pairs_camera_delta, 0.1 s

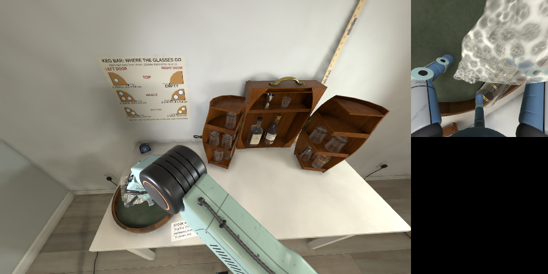R -303 299 760, -14 46 88, -35 -85 39, 109, tips 0 -61 148, 54 32 146, -55 31 146. Base. Head -3 43. Camera 784, 0 -73 -68

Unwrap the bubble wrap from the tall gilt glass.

position x=-1 y=+1 z=+5 rotation rx=+1.0 ry=-0.2 rz=+0.2 grip=-1 thumb thumb_x=+0 thumb_y=-1 thumb_z=+1 index index_x=-2 index_y=-1 index_z=+0 middle middle_x=+3 middle_y=-1 middle_z=+0
